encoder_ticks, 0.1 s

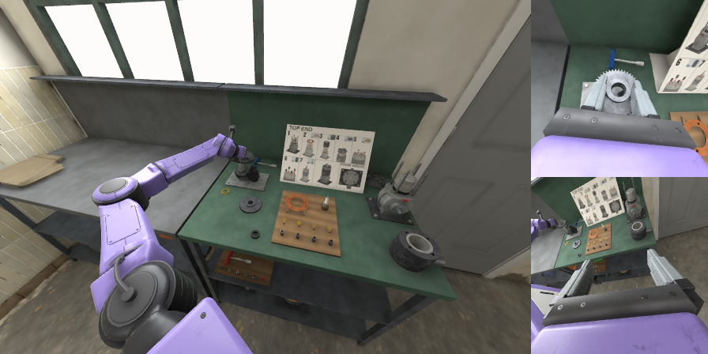R joints 145 111 96 139 97 95 -10, 315 -276 398, 66 56 -50, 53 -82 -21, 94. L joints 101 89 80 87 55 47 16, 592 642 172, 75 29 -60, 36 -93 0, 43. Torso joints 679. Head 43 38. Camera 114 60 608, 58 54 -61, 68 -73 0
3702,3310,3145,3634,3151,3134,1933,94,3192,3064,2958,3033,2675,2588,2229,43,679,2536,2475

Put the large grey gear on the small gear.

3702,3313,3146,3634,3152,3136,1930,94,3188,3067,2949,2995,2701,2559,2209,27,679,2535,2475
